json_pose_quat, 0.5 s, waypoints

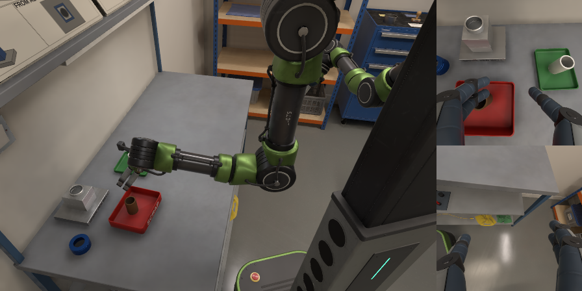R 652 -161 124, 42 44 -79, 89 -38 26, 126, tips 0 -75 146, 12 74 147, -12 74 147. L 284 600 104, 24 46 -85, 85 -52 -4, 64, tips 0 41 145, 12 -40 147, -12 -40 147. Base. Camera -391 482 796, 73 -19 -66, -24 -97 2
{"right": {"position": [0.652, -0.161, 0.124], "rotation": [0.059, -0.767, -0.555, -0.316], "gripper": 0.126, "thumb": [0.000, -0.075, 0.146], "index": [0.012, 0.074, 0.147], "middle": [-0.012, 0.074, 0.147]}, "left": {"position": [0.284, 0.600, 0.104], "rotation": [0.149, -0.841, -0.468, -0.226], "gripper": 0.064, "thumb": [0.000, 0.041, 0.145], "index": [0.012, -0.040, 0.147], "middle": [-0.012, -0.040, 0.147]}, "base": [0.000, 0.000, 0.000]}

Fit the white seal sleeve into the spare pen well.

{"right": {"rotation": [0.059, -0.767, -0.555, -0.317]}, "left": {"position": [0.428, 0.584, 0.100], "rotation": [0.147, -0.841, -0.439, -0.279], "gripper": 0.065, "index": [0.012, -0.040, 0.146], "middle": [-0.012, -0.040, 0.146]}}
